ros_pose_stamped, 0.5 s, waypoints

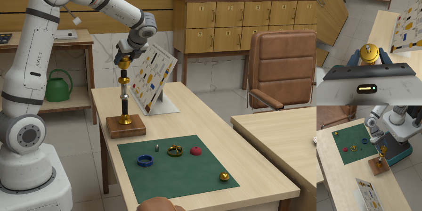R 494 306 310, -12 69 -71, 98 17 0, 58. Camera 20 -939 651, 42 83 -37, 89 -45 1
pose: {position: {x: 0.4940, y: 0.3057, z: 0.3103}, orientation: {x: -0.593, y: -0.709, z: -0.246, w: 0.292}}
gripper: {position: 0.0575}

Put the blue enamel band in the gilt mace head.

pose: {position: {x: 0.4933, y: 0.3058, z: 0.3019}, orientation: {x: -0.594, y: -0.709, z: -0.245, w: 0.292}}
gripper: {position: 0.0716}
